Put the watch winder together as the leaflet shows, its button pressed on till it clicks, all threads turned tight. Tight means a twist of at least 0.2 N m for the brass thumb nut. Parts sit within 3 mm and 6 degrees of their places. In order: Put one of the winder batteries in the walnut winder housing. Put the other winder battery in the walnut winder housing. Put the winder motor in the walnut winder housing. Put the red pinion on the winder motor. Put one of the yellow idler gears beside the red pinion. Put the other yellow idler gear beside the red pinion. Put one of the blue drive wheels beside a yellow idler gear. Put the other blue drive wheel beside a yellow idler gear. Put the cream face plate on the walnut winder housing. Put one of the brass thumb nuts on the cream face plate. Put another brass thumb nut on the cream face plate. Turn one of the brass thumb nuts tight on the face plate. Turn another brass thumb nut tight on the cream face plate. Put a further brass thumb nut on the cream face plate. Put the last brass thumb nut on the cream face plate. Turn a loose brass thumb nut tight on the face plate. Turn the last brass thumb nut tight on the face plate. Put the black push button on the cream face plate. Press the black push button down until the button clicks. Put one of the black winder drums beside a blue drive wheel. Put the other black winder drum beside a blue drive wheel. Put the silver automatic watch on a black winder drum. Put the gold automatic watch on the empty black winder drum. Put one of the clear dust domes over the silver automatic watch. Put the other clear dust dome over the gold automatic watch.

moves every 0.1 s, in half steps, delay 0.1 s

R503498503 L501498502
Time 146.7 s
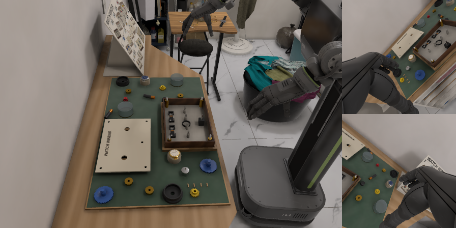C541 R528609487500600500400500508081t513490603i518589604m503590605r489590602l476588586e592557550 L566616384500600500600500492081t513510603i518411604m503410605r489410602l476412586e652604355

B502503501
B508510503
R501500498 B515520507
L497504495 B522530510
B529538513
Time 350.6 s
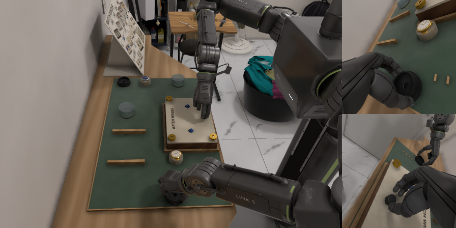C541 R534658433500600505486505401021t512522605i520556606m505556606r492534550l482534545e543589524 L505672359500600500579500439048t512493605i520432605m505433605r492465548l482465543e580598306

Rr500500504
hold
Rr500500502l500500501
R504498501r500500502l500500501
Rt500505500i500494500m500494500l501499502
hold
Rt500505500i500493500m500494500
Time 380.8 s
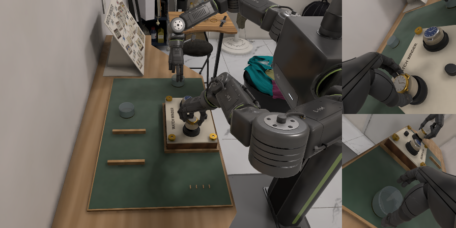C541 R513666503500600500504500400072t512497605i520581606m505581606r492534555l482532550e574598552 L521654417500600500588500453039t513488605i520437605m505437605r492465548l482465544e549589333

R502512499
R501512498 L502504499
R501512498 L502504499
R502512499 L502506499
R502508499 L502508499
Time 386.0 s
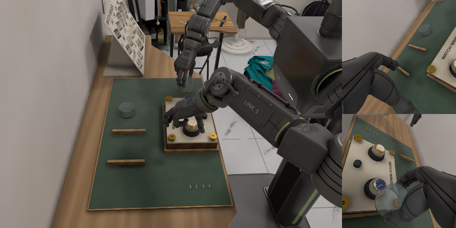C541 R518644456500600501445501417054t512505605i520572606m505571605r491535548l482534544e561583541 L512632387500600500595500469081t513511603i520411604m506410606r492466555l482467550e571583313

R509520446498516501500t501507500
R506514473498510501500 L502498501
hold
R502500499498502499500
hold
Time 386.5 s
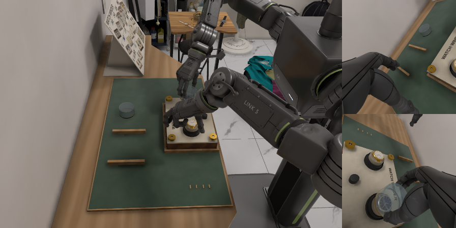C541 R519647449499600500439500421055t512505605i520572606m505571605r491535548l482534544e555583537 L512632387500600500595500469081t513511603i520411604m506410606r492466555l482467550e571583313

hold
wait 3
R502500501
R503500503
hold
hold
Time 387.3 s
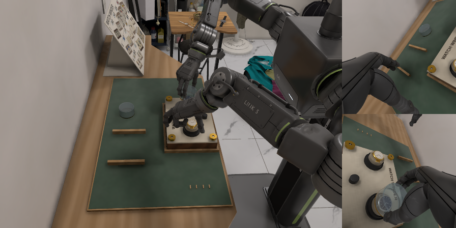C541 R519647449500600500439500421055t512505605i520572606m505571605r491535548l482534544e556583537 L512632387500600500595500469081t513511603i520411604m506410606r492466555l482467550e571583313

R502500501
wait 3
R502500499
R504504499e496494493
R504508499e497496497
R504510499
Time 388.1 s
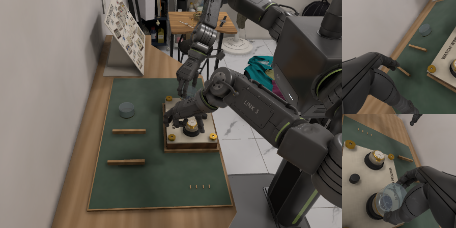C541 R519648449500600500439500421055t512505605i520572606m505571605r491535548l482534544e555583537 L512632387500600500595500469081t513511603i520411604m506410606r492466555l482467550e571583313

R502510501
R502510501
R502510501
R502510501
R502510501
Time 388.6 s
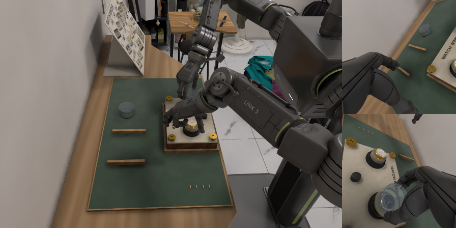C541 R519650449500600500439500421055t512505605i520572606m505571605r491535548l482534544e555584537 L512632387500600500595500469081t513511603i520411604m506410606r492466555l482467550e571583313

R502510501
R502510501
R502512501
R502512501
R502512499
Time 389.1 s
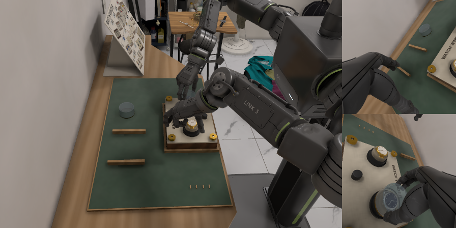C541 R519653449500600500439500421055t512505605i520572606m505571605r491535548l482534544e554585536 L512632387500600500595500469081t513511603i520411604m506410606r492466555l482467550e571583313

R502510499
R502510501
R502510501
R502510501
R502510501
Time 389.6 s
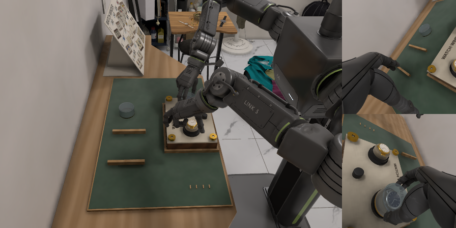C541 R519655449500600500439500421055t512505605i520572606m505571605r491535548l482534544e553587536 L512632387500600500595500469081t513511603i520411604m506410606r492466555l482467550e571583313

R502508501
R502506501
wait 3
R502500501t500504500i500499500m500498500
R502498501t500501500i500500501m500500501
Rt500499500i500501500m500501500
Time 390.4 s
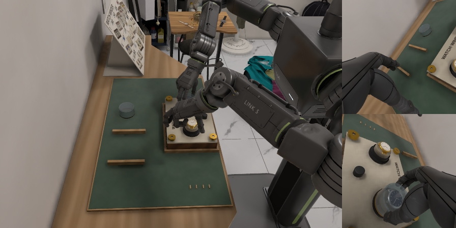C541 R519656449500600500439500421055t512504604i520572606m505571605r491535548l482534544e553588536 L512632387500600500595500469081t513511603i520411604m506410606r492466555l482467550e571583313

R502494501t500498500i500502500m500502500
R502480501t500498500i500502499m500502499
R498462499t500497500i500503500m500503500
R471448500500508500500t500495500i500507500m500507500r500499502l500499502
R439444501500516500500m500507500r500499504l500499503e492468483
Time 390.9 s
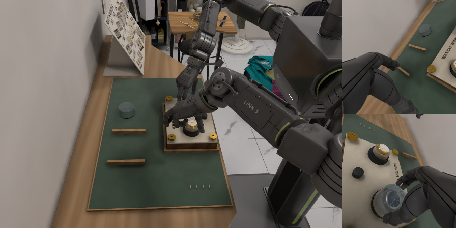C541 R519653449500600500438500421062t512501604i520575606m505575605r491535548l482534544e554585536 L512632387500600500595500469081t513511603i520411604m506410606r492466555l482467550e571583313

R406456502500524500500m500505500r500499503e480470469
R383472502500526500500e467482457
R370486502500528500500r500500502l500500501e460490451
R363492504499530502500l500500501e455500445
R363498504501530502500e453504439
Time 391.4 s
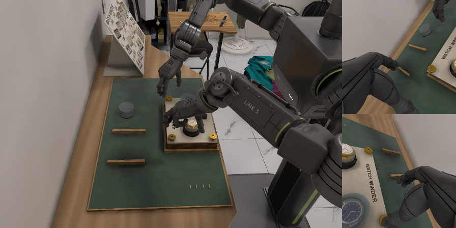C541 R497646450501600500426501433071t512497604i520581606m505581605r492534552l481533547e548581528 L512632387500600500595500469081t513511603i520411604m506410606r492466555l482467550e571583313

R363502504501530502500r500500502l501500501e452512434
R368518504501530502500l501500501e452522430
R374534503499530504500r500500502l500500501e449538425
R395562503499528504500l500500501e454546428
R418582503499526504500l500500501
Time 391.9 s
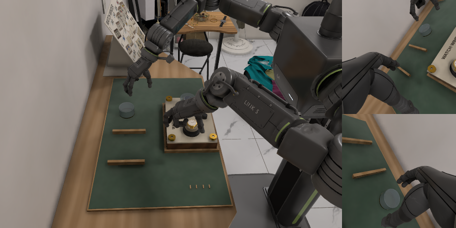C541 R469649450501600500413501450071t512497604i520581606m505581605r492534555l482533549e538586514 L512632387500600500595500469081t513511603i520411604m506410606r492466555l482467550e571583313

R449584504501522502500
R474572503501518502500
R493546502
hold
R502508501
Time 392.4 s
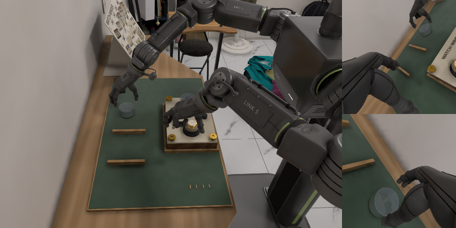C541 R460663451500600500408500462071t512497604i520581606m505581605r492534555l482533549e534593508 L512632387500600500595500469081t513511603i520411604m506410606r492466555l482467550e571582313

hold
hold
hold
R504506499
R507514498
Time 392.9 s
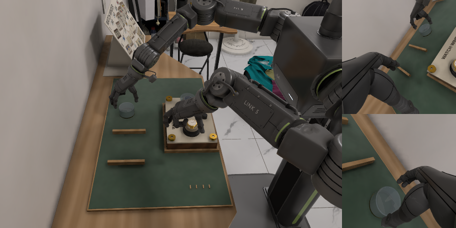C541 R460664451500600500408500462071t512497604i520581606m505581605r492534555l482533549e534593507 L512632387500600500595500469081t513511603i520411604m506410606r492466555l482467550e571582313

R505524497
R504528499
R502526501
R502520501
R502512501
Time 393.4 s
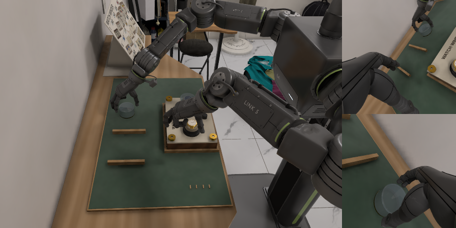C541 R460669450500600500408500462071t512497604i520581606m505581605r492534555l482533549e534597506 L512632387500600500595500469081t513511603i520411604m506410606r492466555l482467550e571582313

hold
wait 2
Rt500503500i500499500m500497500l501499501
Rt500505500i500496500m500495500
Rt500505500m500495500
Rt500505500i500496500m500495500
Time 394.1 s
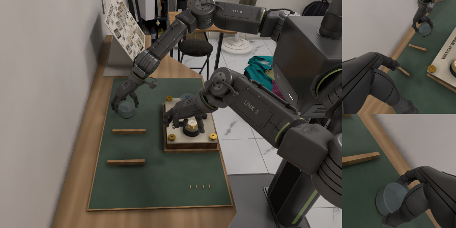C541 R460670450500600500408500462064t512501605i520578606m505578605r492534556l482532550e534597506 L512632387500600500595500469081t513511603i520411604m506410606r492466555l482467550e571582313

Rt500505500i500496500m500495500
Rt500505500m500495500
Rt500505500i500496500m500495500
Rt500499500i500496500m500501500
Rt500499500i500501500m500501500
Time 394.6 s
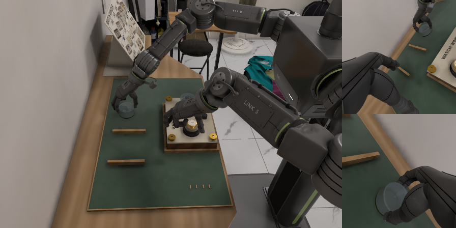C541 R460670450500600500408500462056t513505604i520573606m505573605r492534556l482532550e534597506 L512632387500600500595500469081t513511603i520411604m506410606r492466555l482467550e571582313

Rt500506500i499500500m500498500r500500499l500500499
Rt501511500i500499500m500495500r500500497l500500498
Rt500509500i500497500
Ri500496500m500495499l501500498
Rr500500498l501500498
Rr500500498
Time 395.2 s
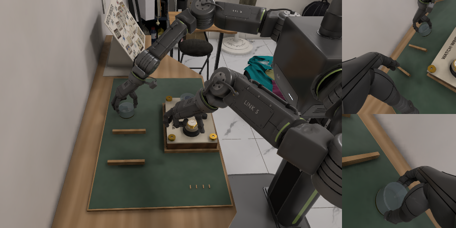C541 R460670450500600500408500462054t513506605i520573606m505573605r492534553l483532547e534597506 L512632387500600500595500469081t513511603i520411604m506410606r492466555l482467550e571582313

Rr500500498l500500498
R504498501
R504488501r500500498l500501498
R504470501e500484500
R506442500500498500500e503468505
R512414495500496500500e511450513
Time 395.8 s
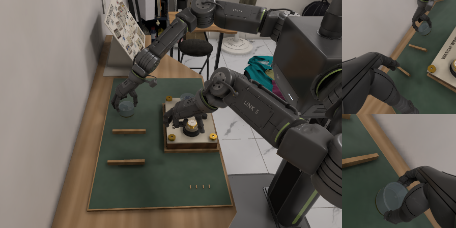C541 R461666450500600500408500462054t513506605i520573606m505573605r492534549l482533545e534594507 L512632387500600500595500469081t513511603i520411604m506410606r492466555l482467550e571583313

R527396487500494500500r500501499l500501499e515440519
R549392475500492500500
R573406463500492500500
R595428451500492500500
R610454442500492500500e514458508
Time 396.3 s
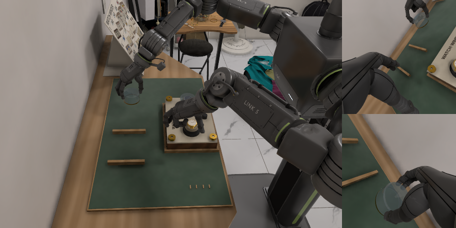C541 R471646445499600500410499457054t513506605i520573606m505573605r492535549l482534544e538582512 L512632387500600500595500469081t513511603i520411604m506410606r492466555l482467550e571583313

R618476436501492498500e510464501
R623492435499492498500e505472491
R623498434499492498500
R623500434501492498500
R625502434501490498500
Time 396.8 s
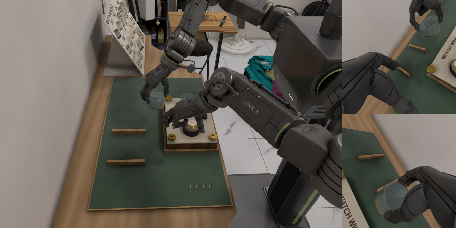C541 R495644431499600500412499452054t513506605i520573606m505573605r492535549l482534544e539576511 L512632387501600500595500469081t513511603i520411604m506410606r492466555l482467550e571583313

R623504435500490500500e490488464
R618508438498492499500e487490451
R601514446498494499500
R578520460499494498500
R551520475
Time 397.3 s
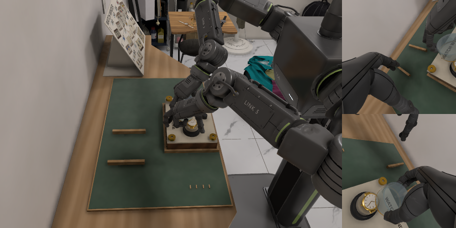C541 R518646418499600500415499448054t513506605i520573606m505573605r492535549l482534544e536574502 L512632387500600500595500469081t513511603i520411604m506410606r492466555l482467550e571583313

R526514489
hold
hold
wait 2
R504500499
R506502500
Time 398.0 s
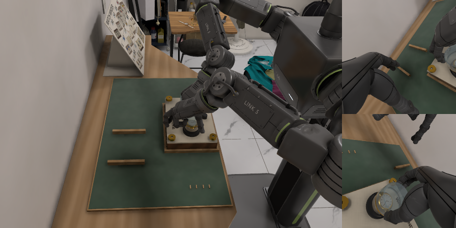C541 R521648417500600500415500447054t513506605i520573606m505573605r492535549l482534544e536575500 L512632387500600500595500469081t513511603i520411604m506410606r492466555l482467550e571583313

R506506500
R504508501
R502510501
R502512501
R502512501
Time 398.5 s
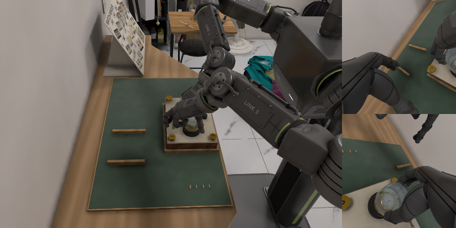C541 R521649416500600500415500447054t513506605i520573606m505573605r492535549l482534544e535577499 L512632387500600500595500469081t513511603i520411604m506410606r492466555l482467550e571583313

R503512503
R501512502
R501512502
R501512502
R502512501
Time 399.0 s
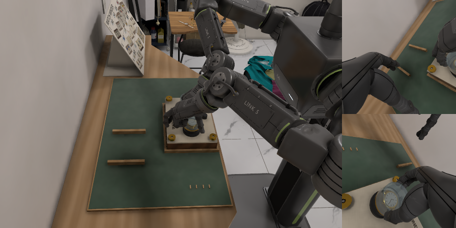C541 R521652416500600500415500447054t513506605i520573606m505573605r492535549l482534544e534579499 L512632387500600500595500469081t513511603i520411604m506410606r492466555l482467550e571583313

R502512501
R502512501
R503512503
R503512503
R501512502
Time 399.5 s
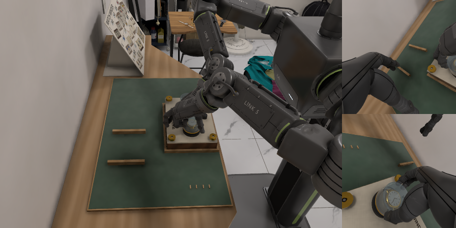C541 R521655416500600500415500447054t513506605i520573606m505573605r492535549l482534544e534581499 L512632387500600500595500469081t513511603i520411604m506410606r492466555l482467550e571583313

R501512502
hold
R502504501
hold
hold
R501500502t500504500i500498500m500498500
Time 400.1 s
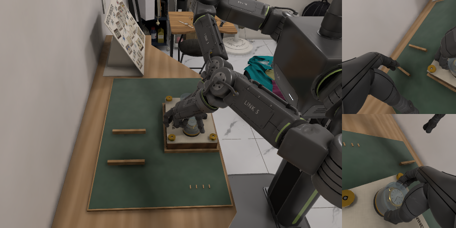C541 R521657416500600500415500447055t512506604i520573605m505573605r492535549l482534544e533582498 L512632387500600500595500469081t513511603i520411604m506410606r492466555l482467550e571583313

R501498502t500501500i500501500m500500501
Rt500499500m500501500
R502494501t500498500i500502500m500502500
R502482501t500498500i500502500m500502499e504482499
R501462502t500497500i500503500m500503500
R503434505500502500500t500492500i500508500m500508500r500500502l500499502
R501410511500504500500t500487499i500512499m500513500r500499504l501498502
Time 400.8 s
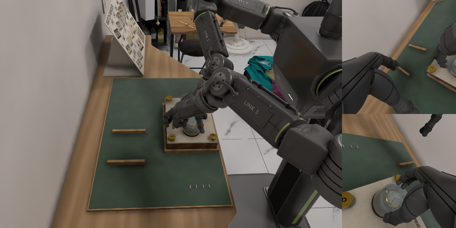C541 R521651417500600500415500447065t512501605i520579606m505578605r492535549l482534544e535578499 L512632387500600500595500469081t513511603i520411604m506410606r492466555l482467550e571583313

R498394529500506500500t500488499m500512500r500499503l500499504e535434537
R492392548500508500500i500506499e544436556
R487406575500508500500r500500502l500500502e551452581
R482426597500508500500l500500501e557474600
R479452615500508500500l500500501e561496607
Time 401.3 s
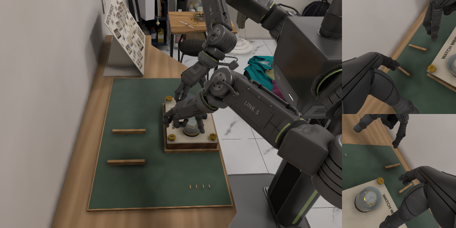C541 R519631427500600500412500452081t512489603i520589604m505590605r492534553l482533548e544567512 L512632387500600500595500469081t513511603i520411604m506410606r492466555l482467550e571583313

R477474624500508500500r500500502l500500501e565514613
R475490628502508501500l500500501
R475498630502508501500l500500501
R475500630502510501500
R475502630500510500500
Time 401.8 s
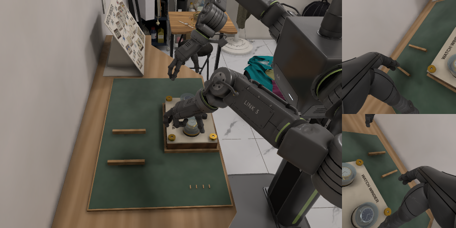C541 R513628454499600500410499457081t512489603i520589604m505590605r492534555l482533549e559572536 L512632387500600500595500469081t513511603i520411604m506410606r492466555l482467550e571583313

R477506624500508500500e578546577
R477510614502508501500
R483516589502506501500
R488520563
R494518536
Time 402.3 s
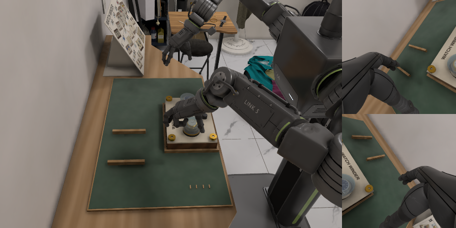C541 R509631476499600500408499461081t512489603i520589604m505590605r492534555l482533550e572582548 L512632388500600500595500469081t513511603i520411604m506410606r492466555l482467550e571583313

hold
R501502504500502500500
hold
hold
hold
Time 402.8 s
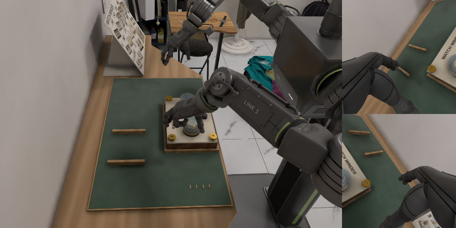C541 R509632478500600500407500462081t512489603i520589604m505590605r492534555l482533550e573583549 L512632387500600500595500469081t513511603i520411604m506410606r492466555l482467550e571583313

hold
hold
R502498499
hold
hold
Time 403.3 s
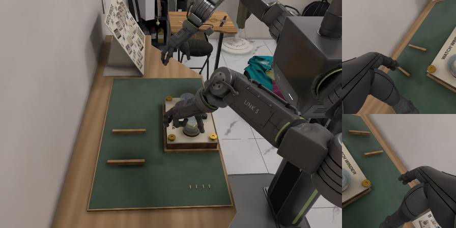C541 R509632478500600500407500462081t512489603i520589604m505590605r492534555l482533550e573583549 L512632387500600500595500469081t513511603i520411604m506410606r492466555l482467550e571583313

hold
hold
hold
hold
hold
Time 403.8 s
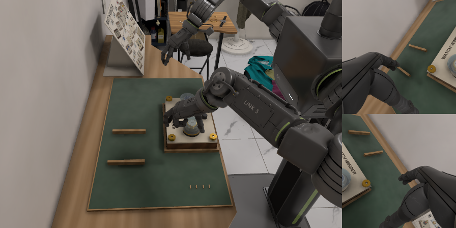C541 R509632478500600500407500462081t512489603i520589604m505590605r492534555l482533550e573583549 L512632387500600500595500469081t513511603i520411604m506410606r492466555l482467550e571583313

done
